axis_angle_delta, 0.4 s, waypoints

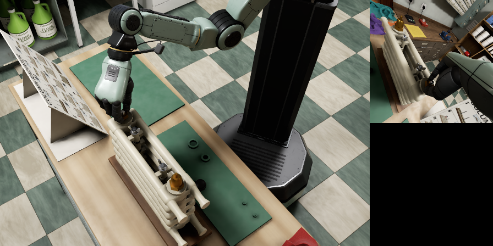R 644 -353 259, 0 0 -100, 100 3 0, 11, tips 20 34 148, 21 74 150, 9 54 76, -13 52 67. Base. Camera 1227 77 1126, -56 -23 -79, -38 93 0

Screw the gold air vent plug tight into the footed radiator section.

position: -0.1 -0.1 -0.1; rotation: -0.01 0.01 -1.00 37.8; gripper: 0.0; thumb: 0.1 1.7 -0.5; index: 0.3 -2.0 -0.7; middle: 0.0 0.0 0.0; ring: 0.0 0.0 0.0
base: 0.0 0.0 0.0
